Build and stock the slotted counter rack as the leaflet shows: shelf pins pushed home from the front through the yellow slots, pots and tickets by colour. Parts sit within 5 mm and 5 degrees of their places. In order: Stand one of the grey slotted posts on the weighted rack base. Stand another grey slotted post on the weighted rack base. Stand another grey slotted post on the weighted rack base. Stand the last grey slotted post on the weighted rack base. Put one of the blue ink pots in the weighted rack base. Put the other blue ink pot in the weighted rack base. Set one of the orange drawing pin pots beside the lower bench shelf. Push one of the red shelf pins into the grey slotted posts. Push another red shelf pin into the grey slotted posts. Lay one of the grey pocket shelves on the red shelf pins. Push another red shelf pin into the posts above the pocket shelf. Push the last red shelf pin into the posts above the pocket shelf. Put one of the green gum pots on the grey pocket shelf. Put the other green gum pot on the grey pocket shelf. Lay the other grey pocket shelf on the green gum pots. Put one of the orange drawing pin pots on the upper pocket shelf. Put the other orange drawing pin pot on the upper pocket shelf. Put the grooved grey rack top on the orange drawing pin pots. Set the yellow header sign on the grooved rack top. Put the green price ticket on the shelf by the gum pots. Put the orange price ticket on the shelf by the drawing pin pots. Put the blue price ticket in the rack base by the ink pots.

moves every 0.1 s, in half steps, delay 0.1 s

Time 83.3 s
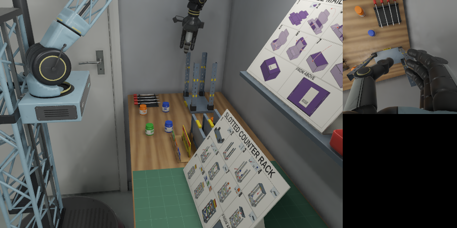C527 R521594643486598514510487599036t500470676i530528678m500528678r470529678e457487555

R477500452t500489500i500510500m500511500r500510500
R489500476t500493500i500507500m500507500
hold
R500500500
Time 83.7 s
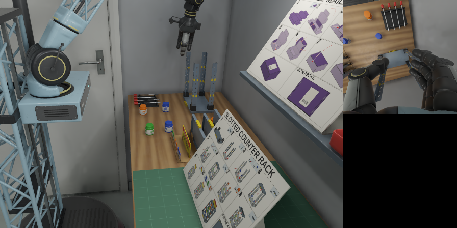C527 R517593634486598514510488599058t500459676i530539678m500540678r470539678e452480548

R500502500
Rt500499500i500501500r500501500
Rt500492502i500512502m500507502r500512502
Rt500477505i500536501m500524504r500536502
Rt500461503i500564491m500537503r500564491
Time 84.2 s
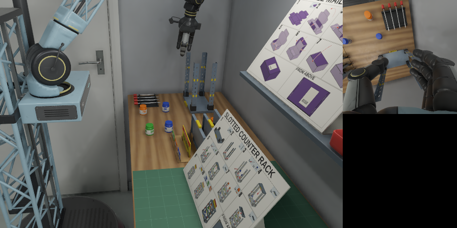C527 R517594634486598513510488599068t500454677i530548680m500545679r470548680e452480548

Rt500458498i500562483m500536499r500562483
Rt500473497m500527496r500539484
Rt500487496i500516489r500516490
Rt500492497i500509492r500508493
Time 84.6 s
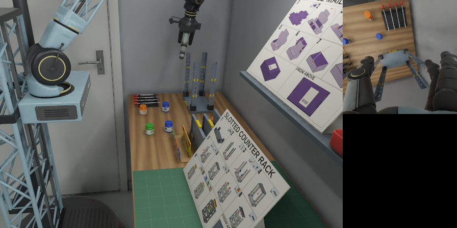C527 R517594634486598513510488599152t500412678i530615665m500587680r470615665e452481548

Rt500496498i500509492r500505496
Rt500497499r500506495
R494500499
R489500498t500501500m500499500r500506495
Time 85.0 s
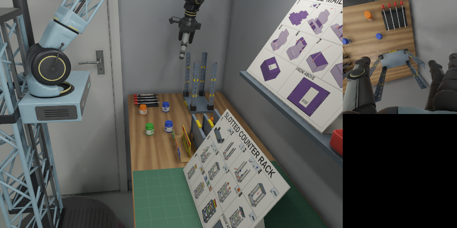C527 R517594634486598513510488599153t500407676i530624657m500590679r470619662e452480548

R481498496498500501500t500505500m500495500
R475498495t500508500m500492500
R468502492499500503500t500510499m500490499
R464506490499500503500t500510499m500490499
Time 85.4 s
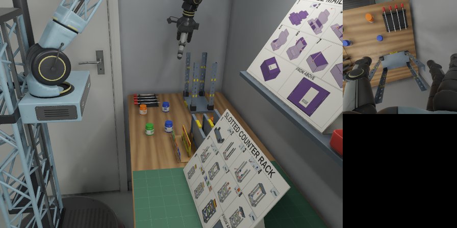C527 R513594633485598512510489599146t500414677i530624657m500583679r470624657e450478547

R469512490498500504500t500509499m500490499
R474522491t500507500m500490500
R484532487t500506500m500490500
R489536483497500502500t500507500m500490500
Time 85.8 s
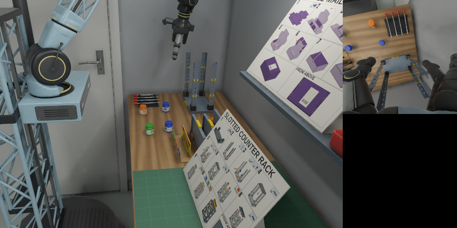C527 R507597632483598512510490599122t500425676i530624657m500570678r470625657e448477547

R493538483t500507500m500489500
R493540486498498504500t500508500m500489500
R493540486t500508500m500489500
R493538483499500503500t500509500m500489500
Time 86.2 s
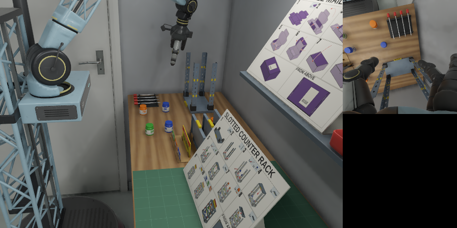C527 R505604629482598510510492599103t500432676i530624657m500558678r470625657e450479547

R492540484498500501500t500509500m500489500
R492540484498500501500t500509500m500489500
R492542484498500501500t500509500m500490500
R493540483497500502500t500509500m500495500
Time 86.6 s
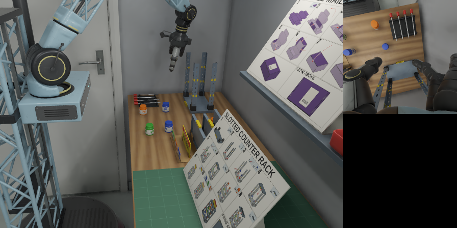C527 R504612625480598509509493599080t500441676i530624657m500545678r470625657e452480548

R493538483t500509500m500496500
R494538485499500503500t500510500e508508509
R492538484499500503500t500511500e508510509
R492540484t500502499i500500501m500494499
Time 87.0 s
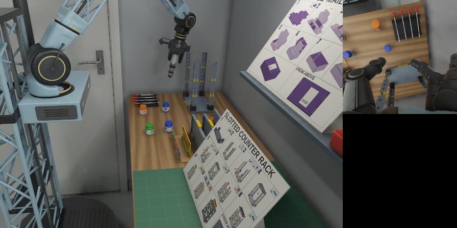C527 R502621622479597508510494599064t500452676i530624657m500538678r470625657e455482549

R492542484497500502500t500509498i500495504m500484496r500497503
R493540483t500503500i500501500m500501500r500500499
R494540485498500501500t500503500r500501499
R493540483498500501500
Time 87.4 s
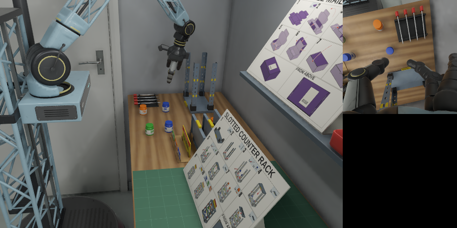C527 R501629619477597506510496599046t500460675i530622659m500529676r470623659e457485550

R492540484
R493538486499500503500
R493538486498500504500
R493540483
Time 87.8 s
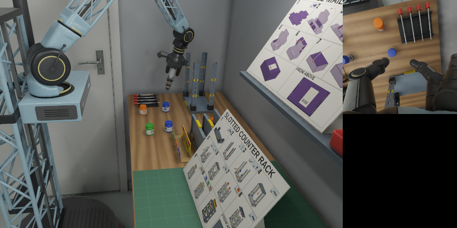C527 R499638615476597505510497599055t500460676i530625657m500537678r470625657e462489552

R492540484498500501500
R492540484498500501500
R492540484
R494540485498500501500
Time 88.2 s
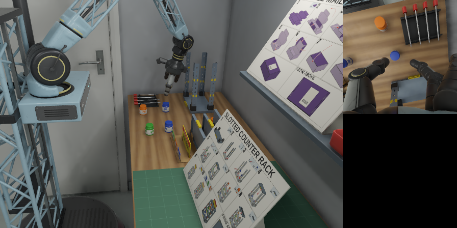C527 R498645612474597504510498600055t500460676i530625657m500537678r470625657e464491553

R493534486498500501500
R494530487
R496522491498500501500
R498514494
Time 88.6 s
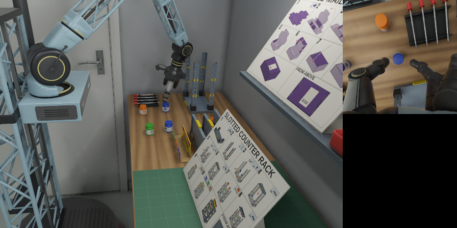C527 R496653610473596503510500600055t500460676i530625657m500537678r470625657e467495554

hold
R499502498
hold
hold
R500506500t500501500m500499500
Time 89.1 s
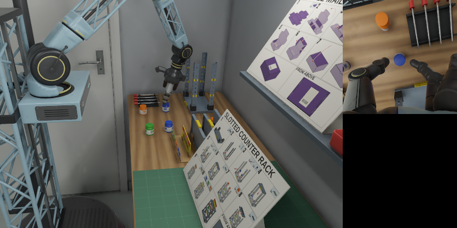C527 R496655609473596502510500600055t500460676i530625657m500537678r470625657e468496554

R500512500t500501500m500500501
R500524500t500504499i500498502m500494499r500498502
R500532500t500501500i500500501m500499500r500499500
R499538498m500499500
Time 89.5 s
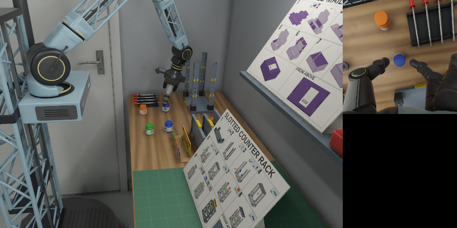C527 R496658609473596502510500600050t500462675i530624657m500535678r470625657e470499555

R500536500t500505500i500499501m500493499r500499501
R499528498t500501500i500500499m500499500r500503497
R500516500t500501500i500501499m500498500
R500508500i500502498m500503501r500504496
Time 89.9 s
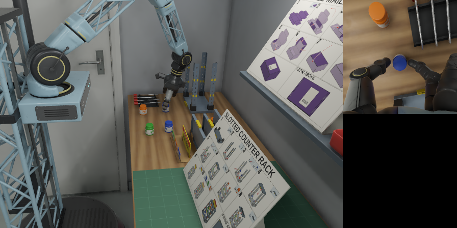C527 R496664609473596502510500600045t500464675i530623658m500531677r470621660e472502557

Ri500504496
hold
Rt500501500i500503498m500498500r500504496
Rt500504501m500495500
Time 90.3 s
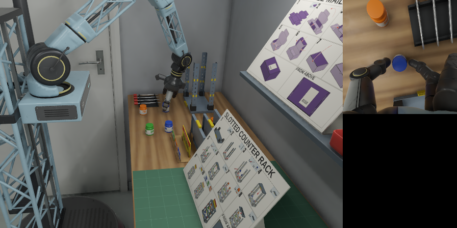C527 R496666609473596502510500600047t500463675i530622659m500534678r470621661e473503557

Rm500495500
Rt500504500m500495500
Rt500505500m500495500
Rt500506500m500494500
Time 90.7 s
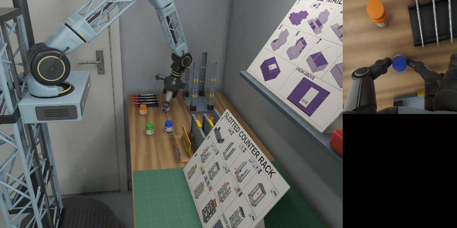C527 R496665609473596502510500600038t500467676i530624657m500528678r470620661e473503557

Rt500503499i500500501m500495498
Rt500508498i500494505m500487496r500501499
Rt500512496i500493506m500480493r500497502
Rt500514496i500490508m500479493r500494505
Rt500515495i500494505m500478492r500494504
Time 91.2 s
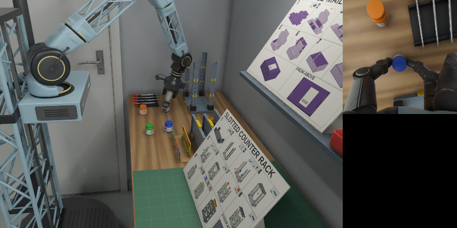C527 R496665609473596502510500600034t500469676i530616665m500526678r470615665e473503557

Ri500496503r500496503
Ri500498501r500497502
Rt500514496i500498501r500495503
Ri500498501r500497502
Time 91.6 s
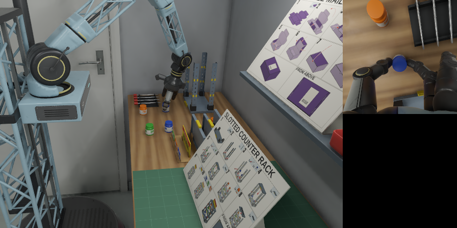C527 R496665609473596502510500600034t500470676i530609669m500527678r470610669e473503557

R502496499i500495503r500497502
R502488499i500494503r500497502
R501476502500504500500i500495503r500498501
R506458508500514500500i500496502
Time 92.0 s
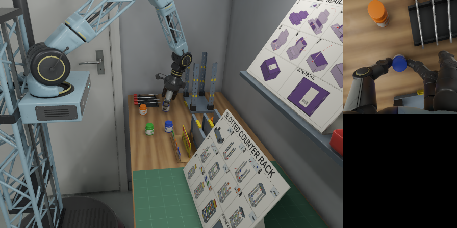C527 R496663609473596503511500599034t500470676i530603673m500527678r470605672e472501556

R516438516499526498500i500496502r500499500e466462496
R529416529497546495500r500498501
R538402542497566492500i500497501r500497502
R548394552497582492500i500497501r500496502
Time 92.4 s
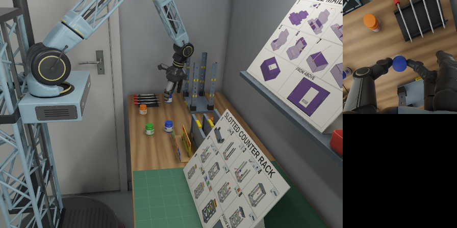C527 R501648615478597509540501591034t500470676i530599675m500527678r470603673e463492556

R553390556498590494500i500497501r500498501
R552394559501590497500i500497501
R551398557504588499500r500498500
R553398556507586500500
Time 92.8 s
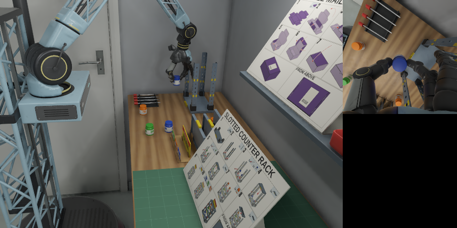C527 R512626627489598519587500550034t500470676i530595676m500527678r470600674e451484557

R555392557508582502500r500497501
R558390560508566502500r500496502
R564398558506548501500
R568424551503526501500
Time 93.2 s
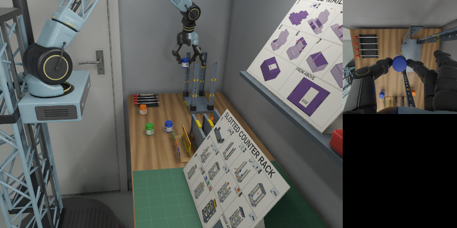C527 R523607637498596526600500507034t500470676i530595676m500527678r470596676e444481559

R567456542502510499500e522530529
R561506526e535540530
R549550515
R529590507
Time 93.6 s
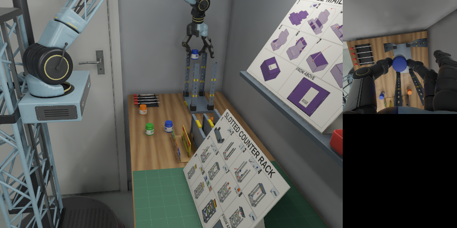C527 R536603645500596527600500499034t500470676i530595676m500527678r470594677e450489566

R513610501
R502616499
R499614498
R499616498
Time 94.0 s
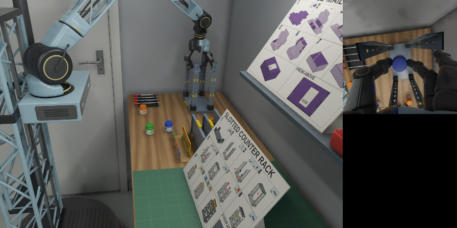C527 R538626646500596527600500499034t500470676i530595676m500527678r470594677e457498570

R499620498
R499616498
R499606498
R498584497e524544518
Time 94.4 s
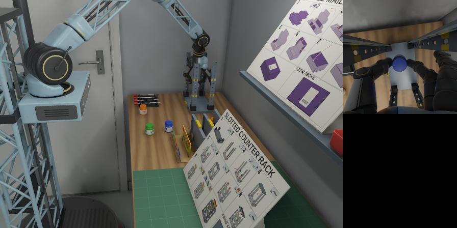C527 R538646646500596527600500499034t500470676i530595676m500527678r470594677e463506573

R498564497
R497542499
R500526500
R500512500
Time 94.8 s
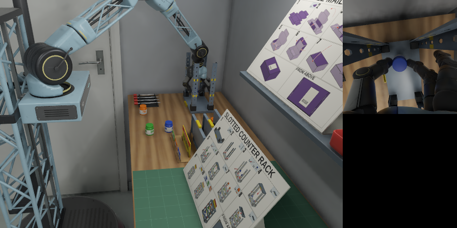C527 R538659645501596527600500499034t500470676i530595676m500527678r470594677e468514576

hold
hold
hold
R500502500498500501500
R500506500
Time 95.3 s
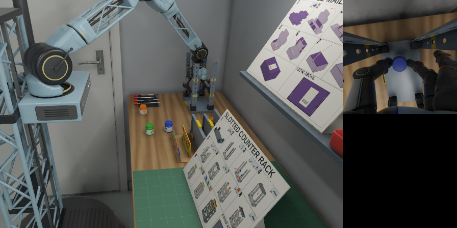C527 R538660646500596527600500499034t500470676i530595676m500527678r470594677e468515576

R501510502497500502500
R501512502
R501510502498500501500
R502508499
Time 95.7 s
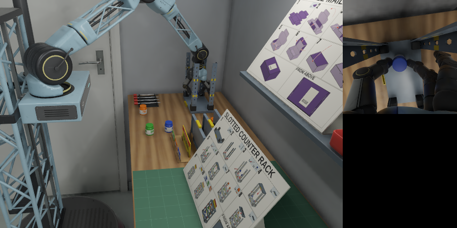C527 R538662646499597526600501499034t500469676i530595676m500526678r470594677e468517578

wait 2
Rt500510497m500484495
R502502499t500504499m500494499
Rt500499500m500500501
Rm500501500
hold
Rt500499500m500501499
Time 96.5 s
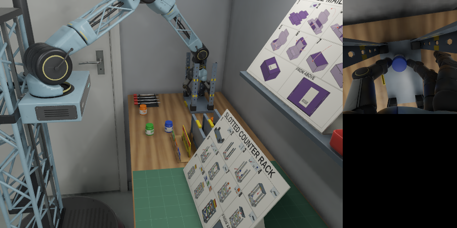C527 R538662646499597525600501499038t500467676i530595676m500528678r470594677e469518578

Rt500497500m500503500
Rt500493500i500510495m500508500r500510495
Rt500491500i500519489m500509500r500517491
Rt500495500i500520488m500506500r500517490
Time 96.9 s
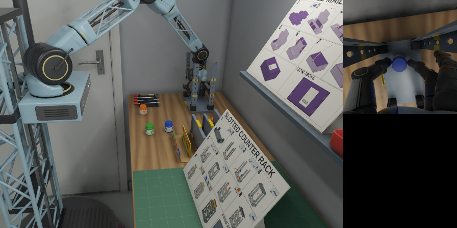C527 R539662646499597525600501499047t500463676i530600674m500533678r470600674e469518578

Rt500498500i500518488r500516489
R499494498i500512491r500514489
R499484498i500507494r500511492
R500464500i500504497
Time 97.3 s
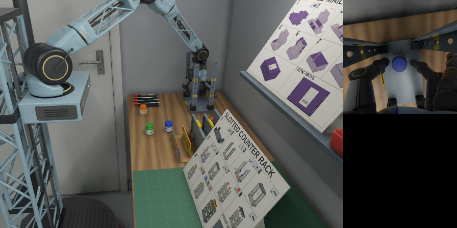C527 R538662646499597525600501499054t500460676i530621660m500537678r470620661e468517578

R500442500
R500414500i500501499r500501499
R500388500
R500370500
